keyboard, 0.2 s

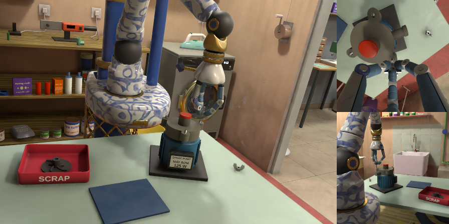R 149 313 876, -1 100 -1, 75 1 66, 10, tips 0 -12 145, 11 6 145, -13 7 146. Base. Camera 486, 5 35 93, 99 -14 0

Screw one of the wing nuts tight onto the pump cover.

> a1 s2 q1 x10
